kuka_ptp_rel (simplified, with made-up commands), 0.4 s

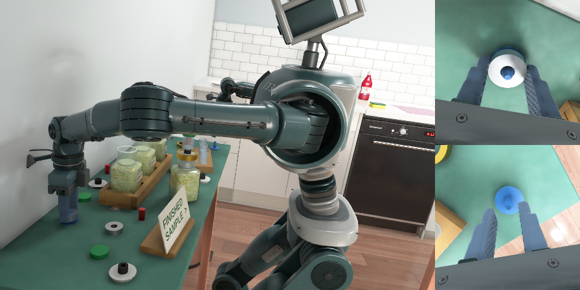R joints 123 112 -123 121 -105 88 -146, 295 -492 68, 13 -5 -99, -39 -92 -1, 26. L joints 96 32 -117 74 -77 69 -134, 553 219 25, 0 0 -100, 13 -99 0, 40. Torso joints 363. Base. Camera 145 936 485, 9 -95 -31, -98 -13 11

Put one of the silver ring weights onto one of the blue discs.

L: PTP_REL {A1 -0.46, A2 -0.13, A3 -0.06, A4 -0.27, A5 -0.17, A6 -0.37, A7 -0.06}
L: GRIP(34.4)
